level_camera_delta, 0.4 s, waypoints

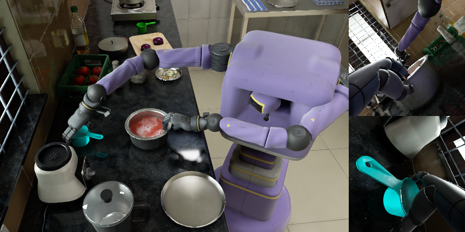R -394 860 859, -26 95 19, -61 -1 -79, 83, tips 17 -23 97, 26 102 100, 7 102 100. L -27 826 863, -62 77 12, 76 63 -14, 3, tips 17 -30 105, 26 -48 106, 7 -48 106. Camera 899, 0 66 75, 100 0 0

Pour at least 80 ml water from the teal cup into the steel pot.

R500500500500499500500t500504502i500495503m500495503 L500499500501501501497t502475489i500519488m500511494
